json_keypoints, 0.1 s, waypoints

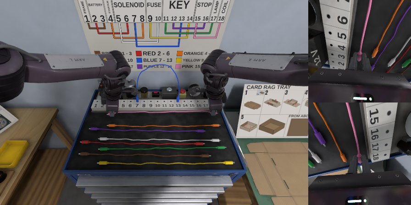R 603 -275 45, 7 -24 -97, 99 -12 10, 11. L 595 196 45, 7 24 -97, -99 -14 -10, 11. Base. Head 0 46. Camera 139 0 584, 69 0 -72, 0 -100 0
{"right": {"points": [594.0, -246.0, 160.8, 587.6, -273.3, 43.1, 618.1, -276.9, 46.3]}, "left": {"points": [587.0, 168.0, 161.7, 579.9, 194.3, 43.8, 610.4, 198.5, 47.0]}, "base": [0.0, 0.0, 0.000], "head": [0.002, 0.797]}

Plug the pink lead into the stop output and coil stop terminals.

{"right": {"points": [580.6, -261.5, 174.2, 587.0, -277.0, 54.9, 606.3, -281.2, 58.2]}, "left": {"points": [573.9, 170.9, 175.3, 578.6, 184.6, 55.8, 597.9, 189.1, 58.7]}, "base": [-0.6, -0.4, 0.000]}
